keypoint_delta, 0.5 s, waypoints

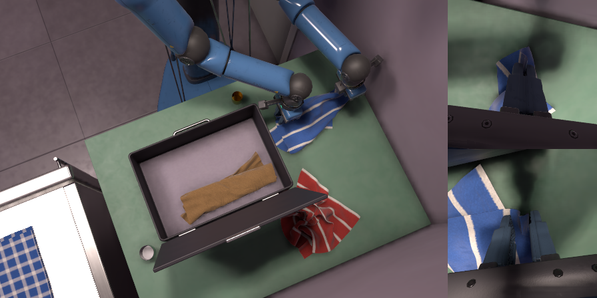R 190 1324 415, -10 99 -8, -39 4 92, 22. L 400 1267 484, 18 98 8, 40 0 -91, 3. Base. Camera 1339, 0 97 22, 100 0 0

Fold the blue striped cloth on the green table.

R502502493495501511501500494 L500500500499500503502500495
